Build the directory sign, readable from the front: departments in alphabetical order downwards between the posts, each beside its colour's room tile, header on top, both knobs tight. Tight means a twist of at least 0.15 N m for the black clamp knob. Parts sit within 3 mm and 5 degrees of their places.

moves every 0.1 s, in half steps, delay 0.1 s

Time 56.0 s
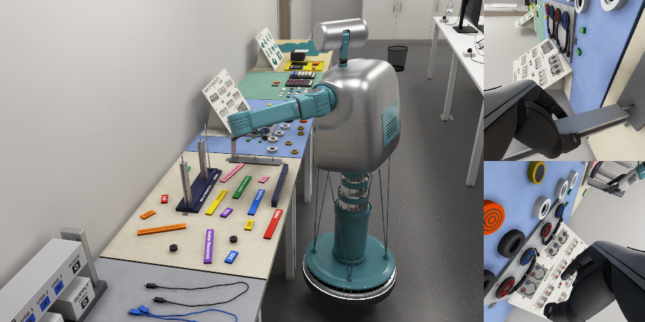C528 R569716846435532569428501431027t515517624i515576625m507544574e678679799 L482716726424564507491500400009t516471624i516438624m506456566e494661634

L500424500500502500500t502475491i503521492m500499498e497454490
L497410497t502472489i504524490m500499498e500450483
L495402491500502500500t503469487i505526488e502444477
L490396487500502500500i503527488
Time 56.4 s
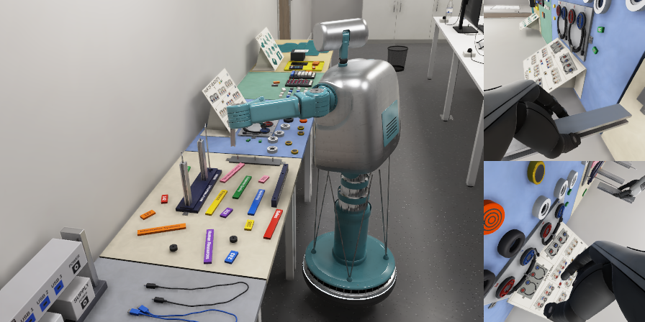C528 R569716846435532569428501431027t515517624i515576625m507544574e678679799 L482699726424564508489500401008t516470624i522439625m506455563e493652632

L487396484500504500500t505471488i498527487
L480398475500504500500t506471488
L474402468500504500500
L468408462500504500500
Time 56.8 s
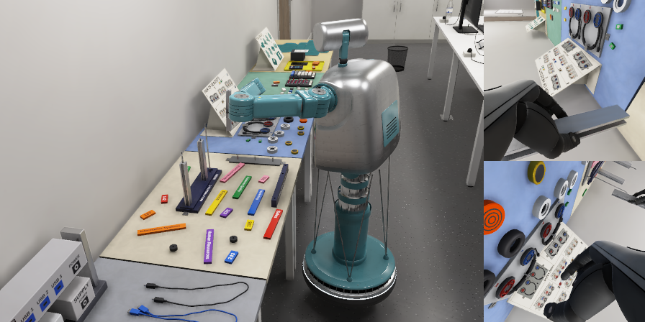C528 R569716846435532569428501431027t515517624i515576625m507544574e678679799 L478678722424564510487500401008t516469624i516438624m506455562e496641624

L462414455500504500500
L455422446500504500500e530482441
L449432439500506500500e532488442
L443442432500506500500
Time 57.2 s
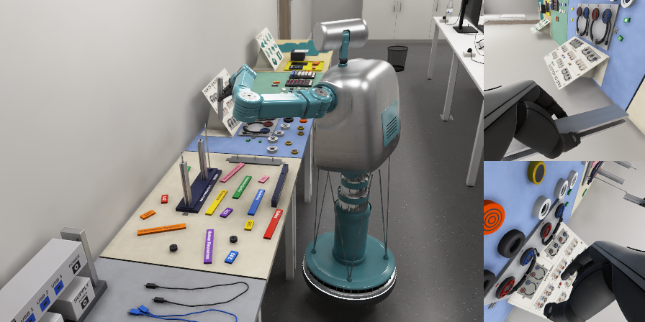C528 R569716846435532569428501431027t515517624i515576625m507544574e678679799 L470660711425564513483500401008t516469624i516438624m506455562e501636612

L439454426500506500500
L440468429500508500500
L446484436499510502500
L461500452499508502500
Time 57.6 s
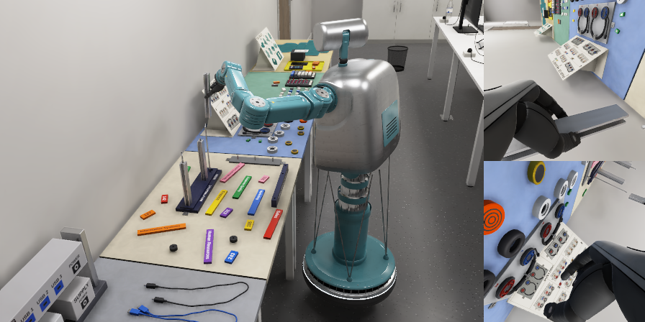C528 R569716846435532569428501431027t515517624i515576625m507544574e678679799 L457652697426565517478500403008t516469624i516438624m506455562e507638601

L481514477
L495516496
hold
hold
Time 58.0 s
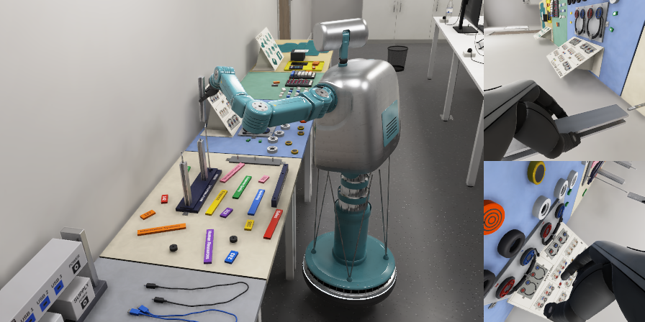C528 R569716846435532569428501431027t515517624i515576625m507544574e678679799 L453654692426564519475500403008t516469624i516438624m506455562e509640598

hold
L502500501
L502502501497502497500
L502504501496504494500
L499504502496504494500
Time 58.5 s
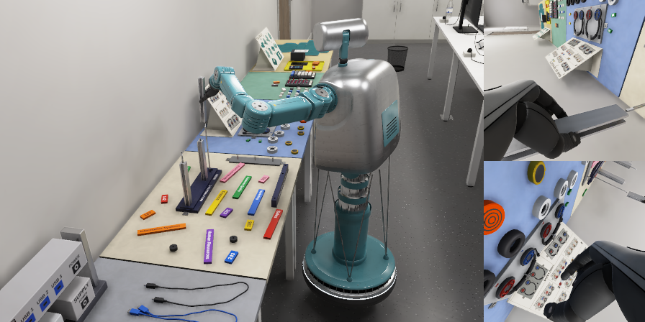C528 R569716846435532569428501431027t515517624i515576625m507544574e678679799 L453655692427566519474499403008t516469624i516438624m506455562e509640598

L497504501496504494500
L500504500496504494500
L500504500
L500506500499502497500
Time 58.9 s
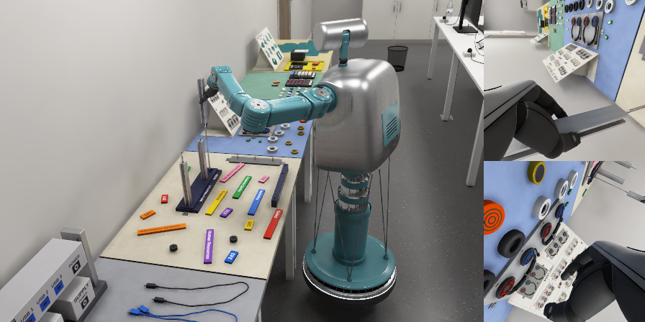C528 R569716846435532569428501431027t515517624i515576625m507544574e678679799 L453656692430569519471497404008t516469624i516438624m506455562e508640600

L500508500
L502510501
L502510501
L500510500
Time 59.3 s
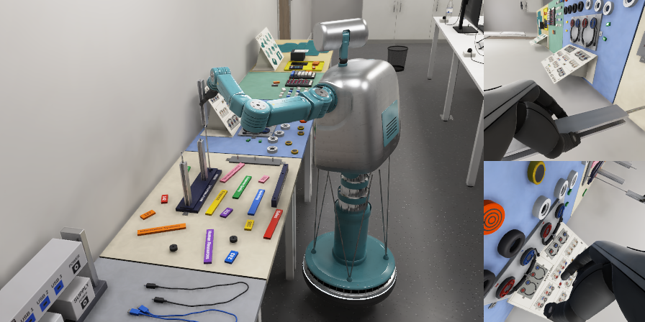C528 R569716846435532569428501431027t515517624i515576625m507544574e678679799 L453658693431570519471497404008t516469624i516438624m506455562e508640600

L500510500
L501510498
L503506499
Lt503471488i505527488
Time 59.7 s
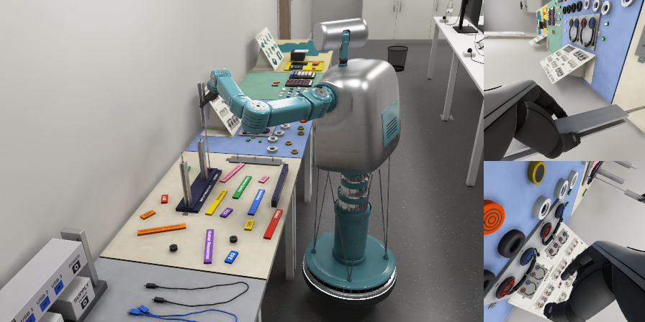C528 R569716846435532569428501431027t515517624i515576625m507544574e678679799 L453660692431570519471497404008t516469624i516438624m506455562e508641599

hold
hold
L500524500
L500554500
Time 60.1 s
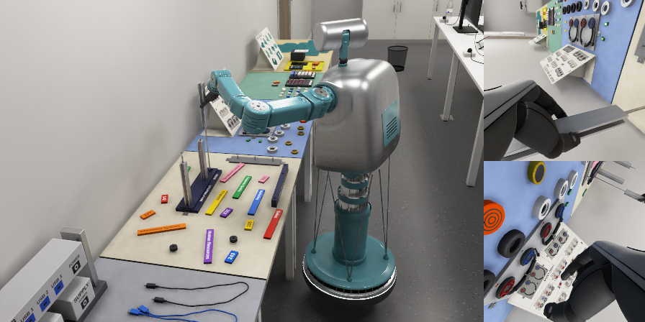C528 R569716846435532569428501431027t515517624i515576625m507544574e678679799 L453661692431570519471497404008t516469624i515438624m506455562e508641599

L500582500
L500594500
L502602501
L503604499
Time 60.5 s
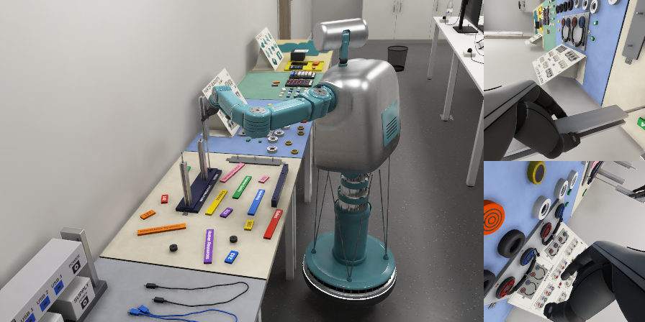C528 R569716846435532569428501431027t515517624i515576625m507544574e678679799 L453679692431570519471497404008t516469624i515438624m506455562e509645597

L503604499e497514501
L500604500e492510510
L502602501
L503598499
